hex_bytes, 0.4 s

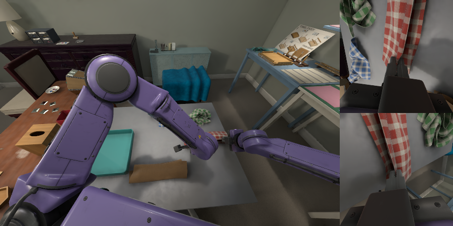R 297 547 298, -3 85 52, -6 -52 85, 2. L 112 547 286, -3 85 53, 5 53 -85, 6. Base. Camera 590, 0 75 66, 100 0 0

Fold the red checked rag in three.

80975384A6C280380AFFF8038AC85093F8117F9F43800800800
